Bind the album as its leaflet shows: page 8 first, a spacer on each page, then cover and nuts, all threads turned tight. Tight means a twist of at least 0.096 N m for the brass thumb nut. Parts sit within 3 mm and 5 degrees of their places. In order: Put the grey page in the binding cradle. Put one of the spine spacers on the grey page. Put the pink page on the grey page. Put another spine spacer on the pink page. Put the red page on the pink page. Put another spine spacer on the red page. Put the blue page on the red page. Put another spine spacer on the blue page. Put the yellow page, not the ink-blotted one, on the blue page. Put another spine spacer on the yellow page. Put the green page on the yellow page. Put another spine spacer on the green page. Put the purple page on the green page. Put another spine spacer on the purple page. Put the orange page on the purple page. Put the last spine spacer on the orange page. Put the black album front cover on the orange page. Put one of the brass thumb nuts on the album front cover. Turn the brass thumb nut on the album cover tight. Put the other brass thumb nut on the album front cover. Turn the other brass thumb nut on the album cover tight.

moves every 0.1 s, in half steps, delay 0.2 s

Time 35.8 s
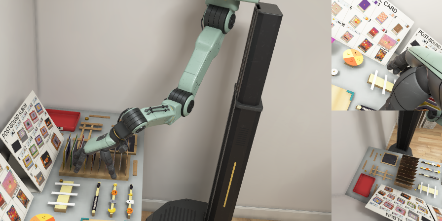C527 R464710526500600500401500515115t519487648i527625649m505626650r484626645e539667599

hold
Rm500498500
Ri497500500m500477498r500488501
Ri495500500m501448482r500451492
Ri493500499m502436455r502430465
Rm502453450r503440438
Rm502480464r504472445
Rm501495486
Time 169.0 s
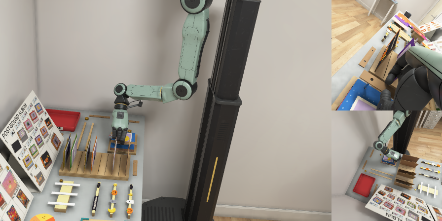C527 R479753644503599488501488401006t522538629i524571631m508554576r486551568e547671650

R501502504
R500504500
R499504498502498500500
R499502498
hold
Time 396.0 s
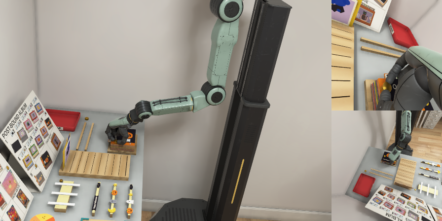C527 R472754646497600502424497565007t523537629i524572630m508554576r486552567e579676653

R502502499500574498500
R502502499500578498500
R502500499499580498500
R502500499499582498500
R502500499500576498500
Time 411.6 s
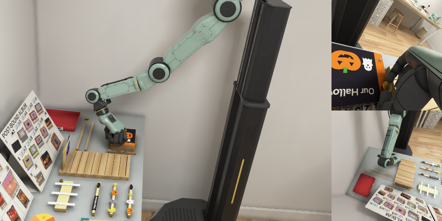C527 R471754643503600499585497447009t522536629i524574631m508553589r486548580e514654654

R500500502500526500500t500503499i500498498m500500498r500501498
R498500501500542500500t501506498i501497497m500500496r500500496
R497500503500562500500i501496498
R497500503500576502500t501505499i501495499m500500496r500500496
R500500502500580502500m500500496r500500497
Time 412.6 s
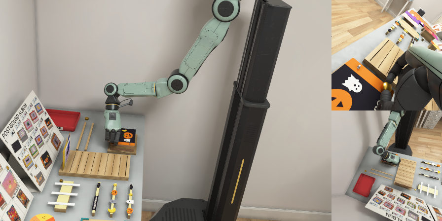C527 R470754644501600497498497400007t522537628i524573630m508553580r486549572e547671660

R501502502500580502500
R501502502500578502500m500501498r500501498
R501502502501570502500r500502498
R501502502501560502500
R503502503501556502500
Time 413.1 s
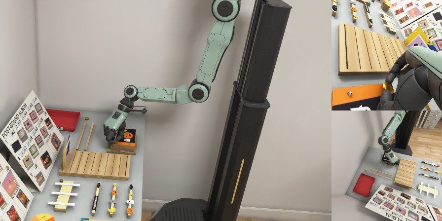C527 R470754645499600497430497429007t522537628i524573630m508553576r486550568e572676654

R503502503502550500500
R502502500502544500500
R502502500501540502500
R502502500500540502500
R502502500500538500500
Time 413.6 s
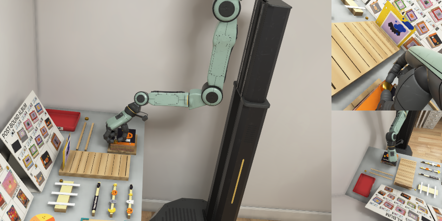C527 R471754646498600499404498471007t522537628i524573630m508554576r486552567e583676653

R502502500502536500500
R502502500502536500500
R502502500500538500500
R502502500500538500500
R502502500500538500500
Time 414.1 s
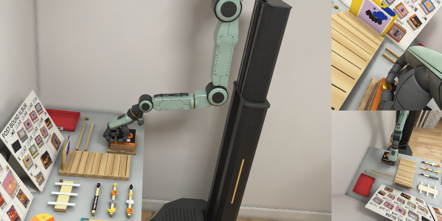C527 R471754646497600500401497510007t522537628i524573630m508554576r486552567e586675654

R502502500500540500500
R502502499500540500500
R502502499500542500500
R502500500500548500500
R502500500500554498500
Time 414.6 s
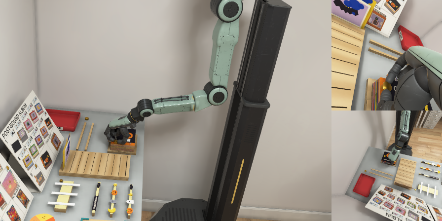C527 R471754646497600501410497543007t522537628i524573630m508554576r486552567e583676654

R500502498500560498500
R500502498500566500500
R502502499500572498500
R502502499500578498500
R500502498500582498500
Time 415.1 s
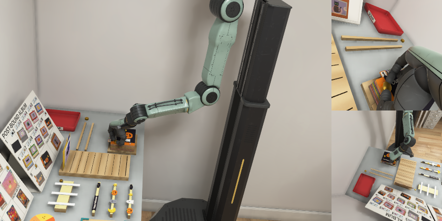C527 R472754646497600502448496585007t522537628i524573630m508554576r486552567e569675650

R500502498499582498500
R500500498499576496500
R500500498499564496500
R500502500499546498500
R500500500499522498500
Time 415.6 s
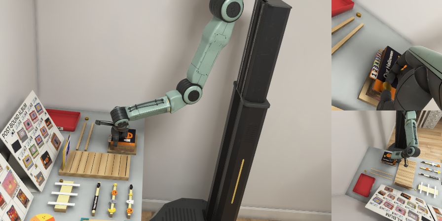C527 R472754645499600504520496598007t522537628i524573630m508554576r486552567e545670641

R500500500499506498500
hold
hold
R500500500500498500500t501503499i500497499
R501500502500492500500t500501500i500499500
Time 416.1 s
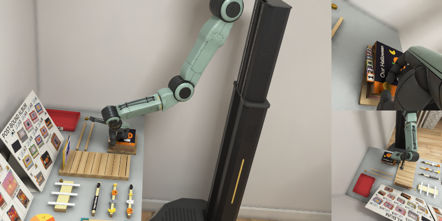C527 R472754645501600504535496594007t522537628i525572630m508554576r486552567e541668640

R501498502498476500500t500499500i500501500
R501498502498458500500
R499498504500438500500t500499499i500501499
R499498504500424502500t500499500
R500500502500418502500t500496500i500503500
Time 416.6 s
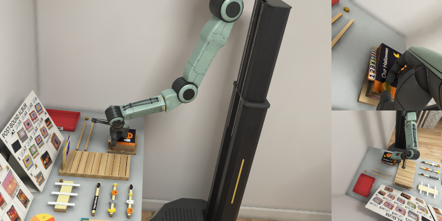C527 R472754645501600503511497599009t522536628i524574631m508554576r486552567e552672643

R500500502500416502500
R498500501500418502500i500503500m500500501r500499501
R498500501500424502500t500501500i499503500m500499506r500498506
R498498501499432504500m500498509r500497508
R498498501499442504500m500498509r500497508
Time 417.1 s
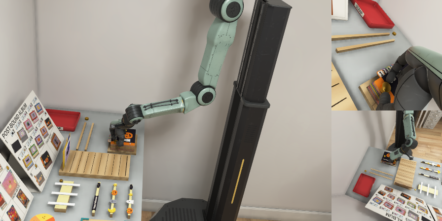C527 R472754646499600503439498579015t522532628i524577630m508554577r486551568e575676652

R498500500500448502500m500500507r500499506
R498500500498452501500r500500504
R498498500498456501500m500501503r500500503
R498498500500460502500
R498500501500462502500
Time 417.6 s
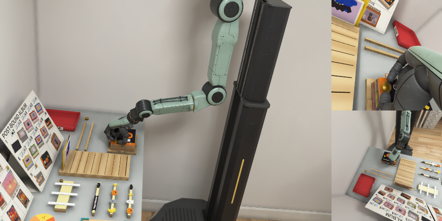C527 R472754646498600501406498534013t522533628i523579630m508552589r486548579e585675654

R498500501500462502500
R498498500500462502500
R498498500498462501500
R498500500498464500500
R498500501500464500500
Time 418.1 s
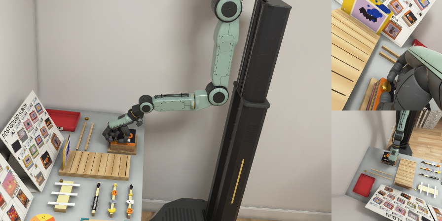C527 R471753646497600500400497501013t522533628i523579630m508553590r486548579e586675653

R498500501500460500500
R498500500500458500500
R498500500500458500500
R498500500500456500500
R499500498500450500500
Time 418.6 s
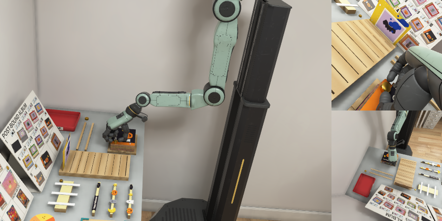C527 R471754645497600499407497463013t522533628i523579630m508553590r486548579e580676653

R499500498500446500500
R498500500499440498500
R498500500499430498500
R499500498500422498500
R500500498500420498500
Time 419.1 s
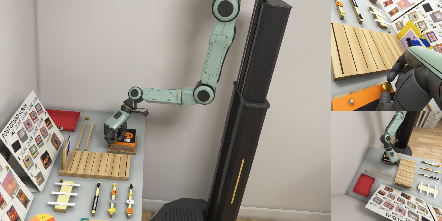C527 R470753645498600497438496422013t522533628i523579630m508553590r486548579e565675656

R500500498500420498500
R501500496500418498500
R501500496501418496500
R500500498501416496500
R502500499502416499500
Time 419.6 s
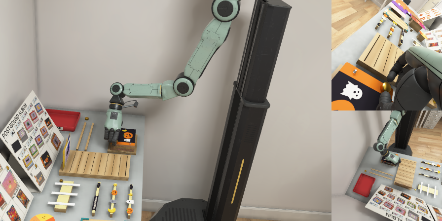C527 R470754644500600496519497402013t522533628i523579630m508553590r486548579e539668660

R503498497502418499500
R505498497503422497500
R504500499502434499500
R502504500502452499500
R500502500502476499500
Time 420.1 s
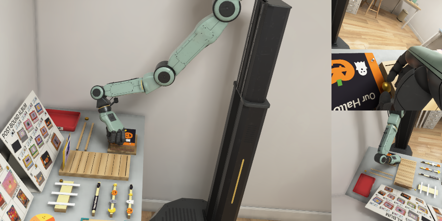C527 R471754643502600497577497436013t522533628i523579630m508553590r486548579e518657656

hold
hold
R504500501
Rt500504500i500496500
R502502500500502498500t500505500
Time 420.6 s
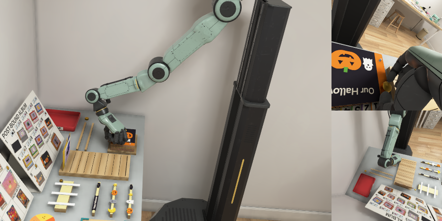C527 R471754643503600498586497449013t522533628i523579630m508553590r486548579e515654654

R500502500500504500500t500502500i500495500
R500500500500506500500t500498500i500495500
R502500499500508500500
R500500500500522500500t500499500i500500499
R498500501500540500500t500503499i500499499m500500499r500500499
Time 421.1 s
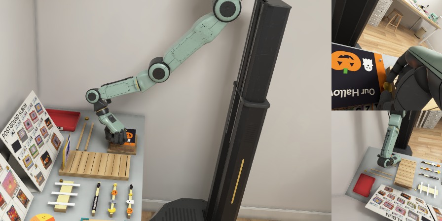C527 R471754643503600498584497446010t522534629i524574631m508553590r486548579e515655655

R497500503500558500500t501505498i501497498m500500496r500500497
R498500501500570500500t501506498i501495498r500500496
R500500502500574502500m500500496
R500500502500574502500t501505499i501494498m500500496r500500497
R499502504500576500500m500500496r500500497
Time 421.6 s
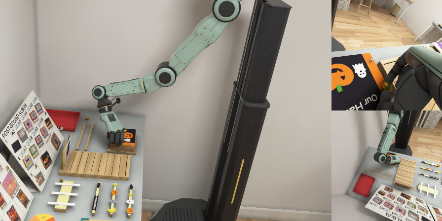C527 R471754644503600498548497412007t522536628i524573630m508553586r486548576e530664660

R499502504500576502500m500500496r500500497
R501502504500576502500m500500496r500501497
R501502504500576502500m500500496r500501497
R501502504500576502500
R501502504501576502500m500501497r500501497
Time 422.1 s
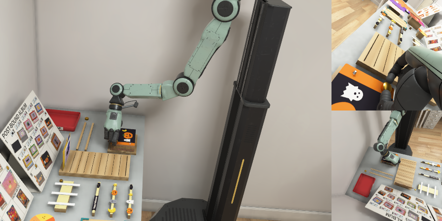C527 R470754644501600497477497403007t522537628i524573630m508553580r486549572e554673658

R503502503501572502500
R503502503501568502500
R503502503500562502500r500502499
R503502503500554502500
R503502503501548502500
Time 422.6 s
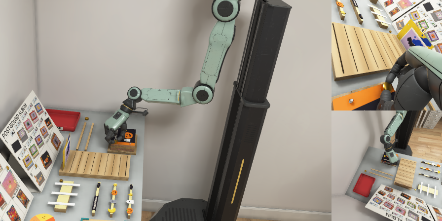C527 R470754645498600497417497444007t522537628i524573630m508554576r486550568e575676653

R503502503502544500500
R504502501502540500500
R504504501502538500500
R504502501502538500500
R504502501502538500500
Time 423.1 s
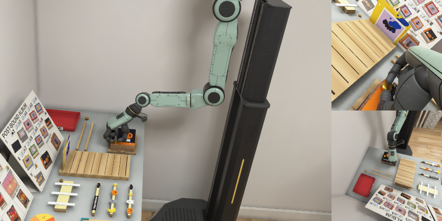C527 R471754646497600498401497483007t522537628i524573630m508554576r486552568e584675653

R504504501502536500500
R504502501502536500500
R504502501502536500500
R504504499502536500500
R504502499502540499500
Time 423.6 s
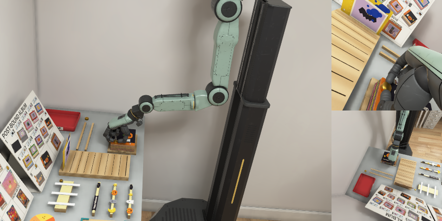C527 R471754646497600499401497516007t522537628i524573630m508554576r486552568e586675654

R504502501500542498500
R504502501500542500500
R504502499502542500500
R502502499502540500500
R502502500502526499500
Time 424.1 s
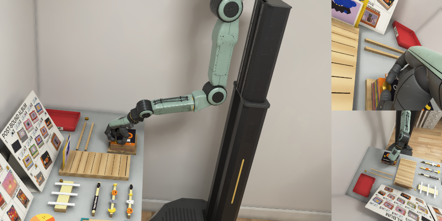C527 R472754646497600501415497552007t522537628i524573630m508554576r486552568e582676654

R502502500500508498500
hold
hold
R502500500500506500500
R502502499500516500500t501508497i501491496m500500501
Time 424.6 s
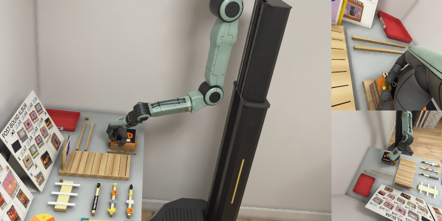C527 R472754646497600502424497565007t522537628i524572630m508554576r486552568e579676654

R502502499500532500500t502513494i502487493
R502502499500546500500i502486493
R502502499500556498500t502513495m500500499
R502502499500560498500
R502502499500562498500i503486493
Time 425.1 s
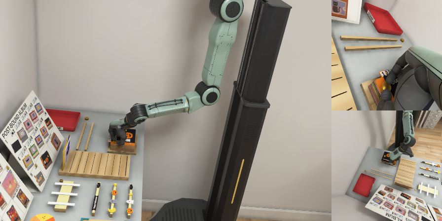C527 R472754646497600502446497584006t522538628i524572630m508554577r486552568e570675650

R501502496500564498500
R501502496500564498500
R501504496500562498500
R499504498499560498500
R499502498499554498500t506514495i501487494
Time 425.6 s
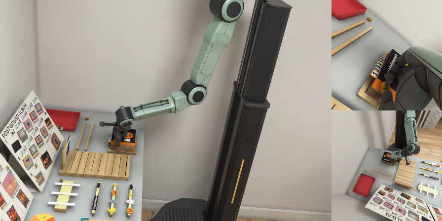C527 R473754645499600504504497600006t519538628i525571630m508554576r486552568e551672643

R496504499500532498500
R496504501500510498500
Rt507514493i502489495
hold
R500500500500500500500
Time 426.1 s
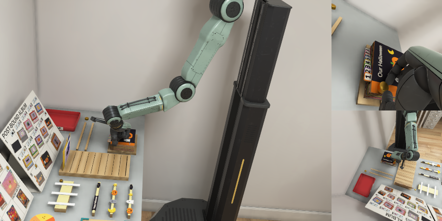C527 R474754645500600504535496594005t519537629i524569629m508554576r486552568e543669640

hold
hold
hold
R500500500500500500500
hold
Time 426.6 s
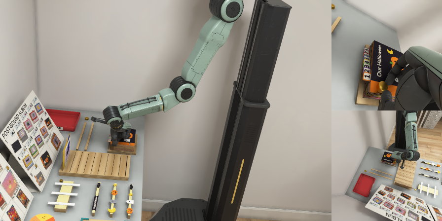C527 R474754644500600504535496594005t520537629i525569629m508554576r486552568e543669640

hold
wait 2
Rt502511495i501493497
Rt501504498i501498499
Rt500499500i500501500
hold
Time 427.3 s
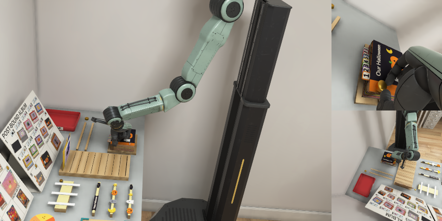C527 R475754644501600505535495594005t522537629i525568629m508554576r486552568e543669640

Rt500499500i500501500
Rt500499500i499502500
Rt500496500i499503500
Rt501493500i499509500m500499504r500499503
Rt501491500i499511501m500499507r500499506
Rt500496500m500500507r500499506
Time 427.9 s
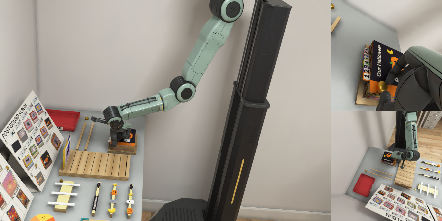C527 R474754644500600504535496594012t522532629i524573629m508553576r486552568e543669640

Rt500501500i499504501m500500507r500499506
Rm499500507r500499505
R500498500t500502500r500498505
R496486501498500500500i500501500
R493472502m500500501
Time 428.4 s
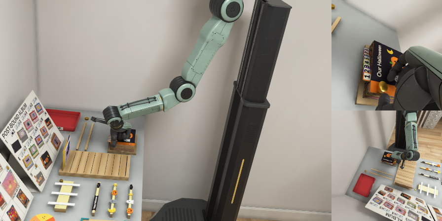C527 R474753644501600504535496594018t522530629i523581630m508553589r486549578e543669640

R495466503r500500501
R498468501
R500480500
hold
hold
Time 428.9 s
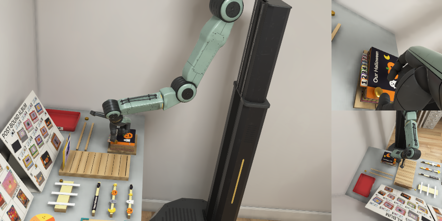C527 R473746645501600503535497594018t522531629i523582630m508553589r486549580e545670641

hold
hold
hold
R500500498
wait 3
R489498518500494500500
R474498539500486500500
